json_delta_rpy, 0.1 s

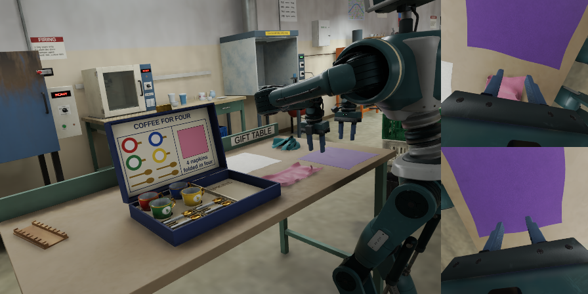R 360 -259 77, 1 11 -99, 100 -3 1, 46. L 369 -24 77, 0 -11 -99, -100 2 -1, 46. Base. Camera -377 1126 449, 75 -62 -24, -66 -75 -10

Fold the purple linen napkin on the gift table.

{"right": {"position": {"x": -0.9, "y": -10.9, "z": -3.3}, "rotation": {"roll": -0.6, "pitch": 0.1, "yaw": 0.3}}, "left": {"position": {"x": -1.5, "y": -9.7, "z": -3.4}, "rotation": {"roll": 0.6, "pitch": 0.0, "yaw": 0.2}}}
